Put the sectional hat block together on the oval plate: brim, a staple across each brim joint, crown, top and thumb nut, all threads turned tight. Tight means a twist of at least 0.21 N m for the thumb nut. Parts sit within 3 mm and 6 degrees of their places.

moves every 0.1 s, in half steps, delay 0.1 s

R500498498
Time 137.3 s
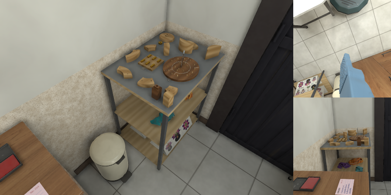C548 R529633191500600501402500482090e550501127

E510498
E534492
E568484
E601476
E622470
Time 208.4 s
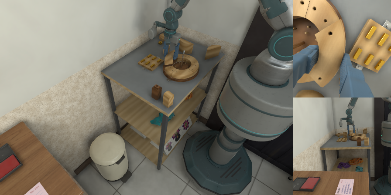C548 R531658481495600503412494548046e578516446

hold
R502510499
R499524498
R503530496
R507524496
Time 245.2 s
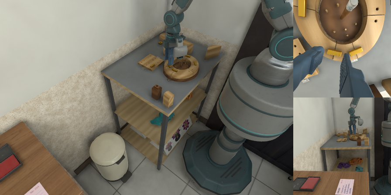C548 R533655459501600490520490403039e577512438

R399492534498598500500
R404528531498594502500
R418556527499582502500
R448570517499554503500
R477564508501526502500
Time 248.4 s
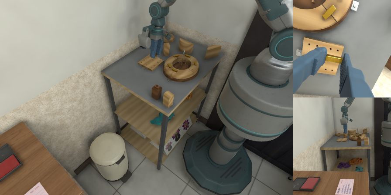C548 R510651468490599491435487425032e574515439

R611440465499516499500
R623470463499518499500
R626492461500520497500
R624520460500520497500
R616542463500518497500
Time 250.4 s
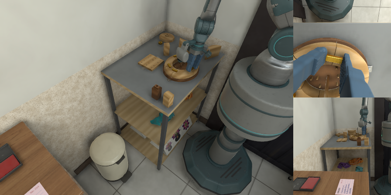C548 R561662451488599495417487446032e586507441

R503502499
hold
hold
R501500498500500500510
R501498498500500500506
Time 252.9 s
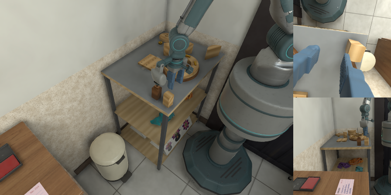C548 R529652403498600500424499435047e577504404

R472502454
R489498479
R501498496497500500500
hold
hold
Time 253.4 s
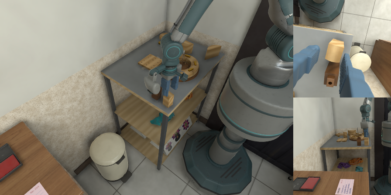C548 R523653395499600500426500433047e573507398

R501502499
R503518500
R503538500
R504546501
R506542500
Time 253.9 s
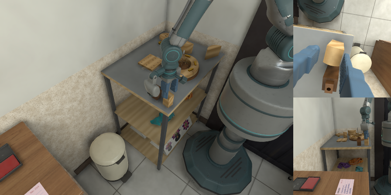C548 R523658395500600500426500433047e570510398

R506524500
hold
hold
R503496500500500500478
hold
hold
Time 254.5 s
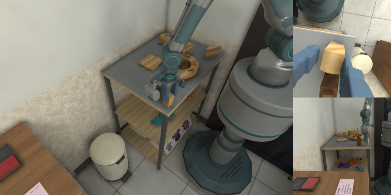C548 R524663395499600500426500433047e566513397

hold
R503498500
hold
hold
R503472503500498500500
R506446511500492500500
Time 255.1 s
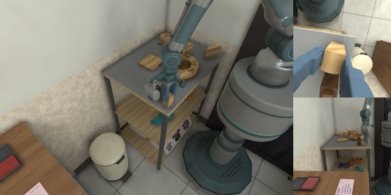C548 R524663395499600500426500433035e566513398

R519428539500470500500
R534430571500446500500
R544446598499428499500
R549464608499418498500
R550482614502412499500
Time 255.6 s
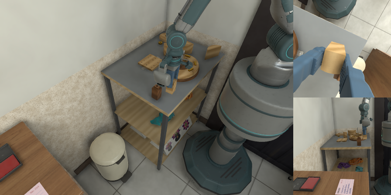C548 R529648408499600499453499412035e579503406

R551490616502410499500
R553496616502410500500
R552498617502410500500
R552500615504412501500
R551500611504416499500
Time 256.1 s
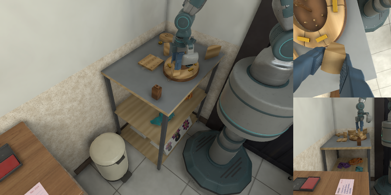C548 R542646438499600499530499405035e587499422

R544502596503428499500
R533504572503444500500
R518502540503468500500
hold
R503498500
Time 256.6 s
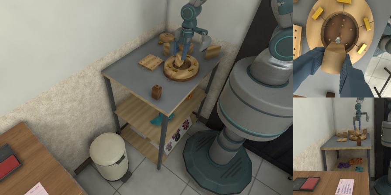C548 R551647459499600500576501435035e591500433

R502498499
R503500500
R503508500
R503518497499500498500
R503526497
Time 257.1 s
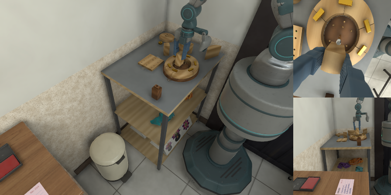C548 R551648459499600501577501436035e591501433

R502530499
R500526497501500502500
R499520496
R499514496
R502514499
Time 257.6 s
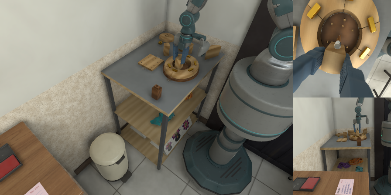C548 R551655459500600500577500436035e586505436

R503516500
R503518500
R502512499
hold
hold
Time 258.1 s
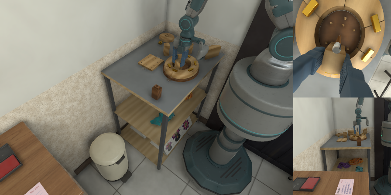C548 R551659459500600500577500436035e583507438

R504500499500500500510
R504498499500500500507
hold
hold
hold
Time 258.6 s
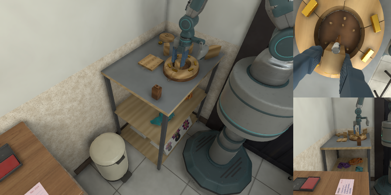C548 R551659459500600500577500436042e583508438

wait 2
R502466499
R504430499
R508396504500502500500
R519388513502506499504
R546408542506516495500
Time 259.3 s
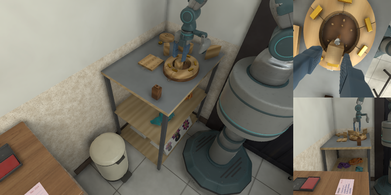C548 R551647459500600500576500435042e591500432

R576444569511526491500
R597476584510530488500
R606492583510528487500
R613498577509526487500
R616500572509522489500
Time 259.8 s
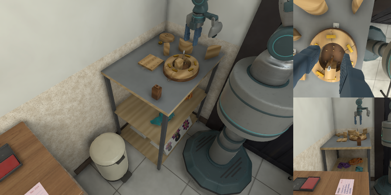C548 R567634473506600506564501423046e606493432

R617508570508520489500
R617520566507518490500
R607546559506516490500
R591566550505512491500
R560576532504508493500
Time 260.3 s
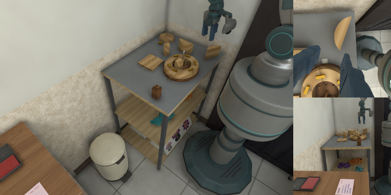C548 R599638493516598510547501412046e614495442

R533570515
R513544502
hold
hold
hold
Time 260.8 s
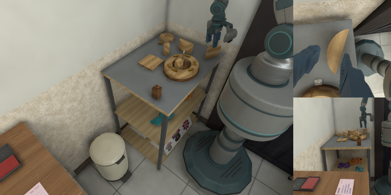C548 R607652498520598510544500410046e612503455

hold
hold
hold
R498500499
hold
hold
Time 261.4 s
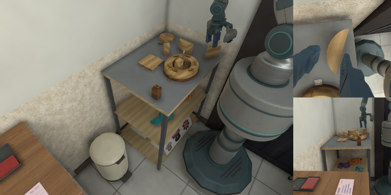C548 R607652498520597510544501410046e611503455

hold
R501518498
R501538498
R502548501500502500500
R500542500
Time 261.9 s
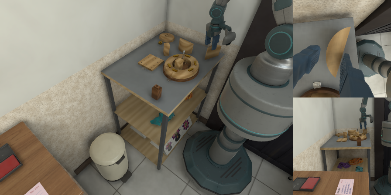C548 R607657498520597510544500410046e610506458

R501524498
hold
hold
R501498498500500500478
hold
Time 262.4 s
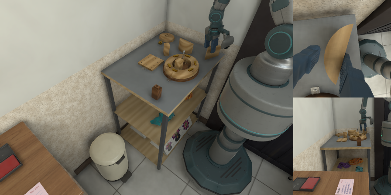C548 R607662498520598510544501410046e608510463

hold
hold
hold
hold
hold
hold
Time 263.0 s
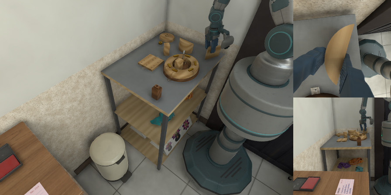C548 R607662498520598510544500410034e608510463

hold
hold
hold
R499496497
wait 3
R501472498
R498444495502506501500
R488414488503526499500
R473400477501550498500
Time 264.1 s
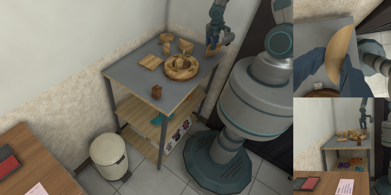C548 R606655498520598510540501409034e609506459

R455410467499578497500
R445434460499596498500
R441460457498604498500
R439474456498606498500
R439484456498608499500
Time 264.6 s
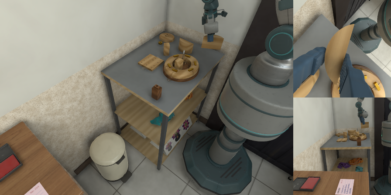C548 R594637489523597493466501406034e610498446

R438490456496608497500
R438494456497608500500
R437498456497608500500
R435498457497608501500
R434500460498608499500
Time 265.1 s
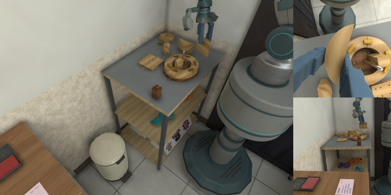C548 R578636478507596475404500473034e607499446

R436500460498606500500
R439500463498602502500
R449500470496588503500
R463502478497568503500
R480502489498538501500
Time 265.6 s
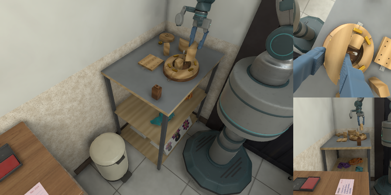C548 R562636469483596476417499556034e607497442

R494498495500514500500
hold
hold
R503506500
R501516502503500500500
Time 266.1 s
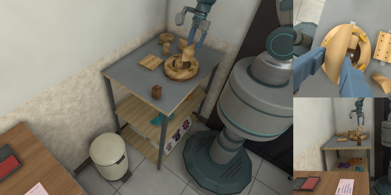C548 R561637469480596478424499564034e607497440

R498528501
R497534500
R498540501
R498540501
R500534500
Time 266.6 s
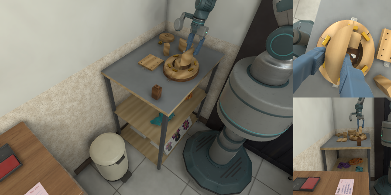C548 R560646469481596479423498564034e602500445

R503524500
R504514502
R505508503
R507506505
R505508503
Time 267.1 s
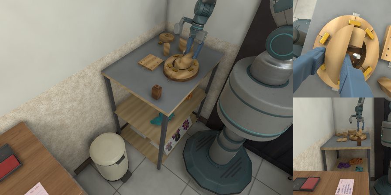C548 R560651470480596479424498564034e599504450

R500510497505500496500
R498510491511502491500
R498510491511502491500
R499508493
R502510499
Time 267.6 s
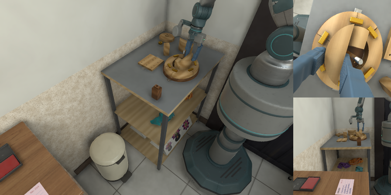C548 R560654469484598485424498565034e596505449

R503510500
R502512499
R503512497
hold
R502500499
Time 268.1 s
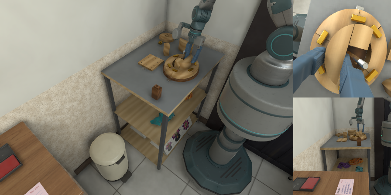C548 R560658469485598485424498565034e594507451

hold
hold
R502498499500500500510
R500496500500500500507
hold
hold
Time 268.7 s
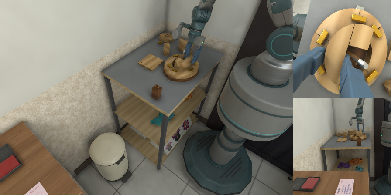C548 R560658469485598485424498565041e594508451

hold
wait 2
R502470499
R500436500
R501402502
R498388504500506500511
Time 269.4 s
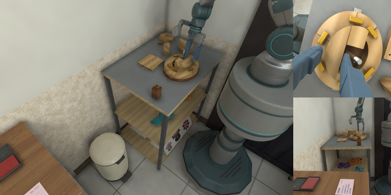C548 R559652470485598485424498565041e597504448

R483388523500526500500
R466404546499546498500
R451442576497560500500
R442480600497566500500
R443500614497560501500
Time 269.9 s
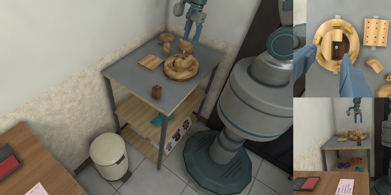C548 R555628476482598488440498580052e607495437

R448506617500550500500
R456520612502542501500
R460542605501538502500
R468572587502528502500
R477592563502520500500
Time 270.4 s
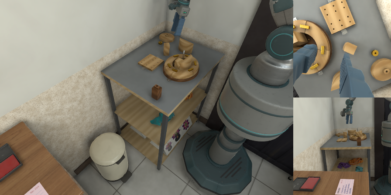C548 R540632507478597496486501599052e598506453

R489592535502512500500
R495574514
R500542502
R502514498
R502500498
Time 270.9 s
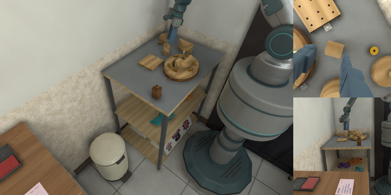C548 R537651517477597499496500600052e591520464

hold
hold
hold
R502518498502500500500
R502540498
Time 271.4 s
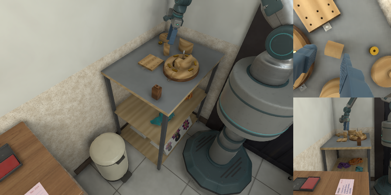C548 R537652517477597499496500600052e591520464

R502550496
R500540496
R502522496
R502506496
R502498498
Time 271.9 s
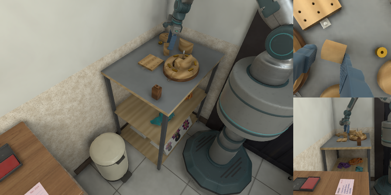C548 R537662516477597500496499600052e588525468

R502498498500500502478
hold
hold
hold
hold
